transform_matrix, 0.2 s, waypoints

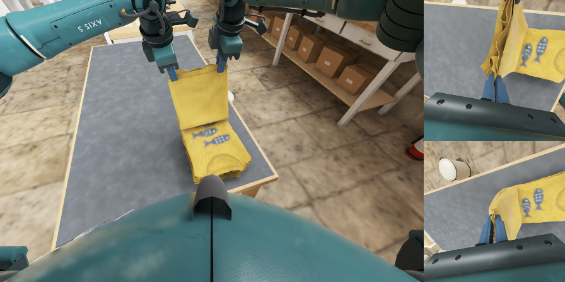R 622 -25 1101, 25 13 -96, -92 -27 -28, 6. L 573 115 1101, 31 -4 -95, -92 -29 -28, 5. Base. Head 0 52. Camera 105 0 1382, 62 0 -79, 0 -100 0
right matrix: 0.296 -0.922 0.249 0.622 -0.954 -0.272 0.127 -0.025 -0.050 -0.275 -0.960 1.101; gripper: 0.006
left matrix: 0.261 -0.916 0.306 0.573 -0.957 -0.287 -0.041 0.115 0.125 -0.282 -0.951 1.101; gripper: 0.005
base: 0.000 0.000 0.000
head: 0.000 0.906

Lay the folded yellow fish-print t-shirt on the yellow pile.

right matrix: 0.297 -0.917 0.266 0.610 -0.953 -0.270 0.136 -0.030 -0.053 -0.294 -0.954 1.092; gripper: 0.005
left matrix: 0.259 -0.910 0.323 0.562 -0.958 -0.284 -0.033 0.110 0.121 -0.301 -0.946 1.091; gripper: 0.000
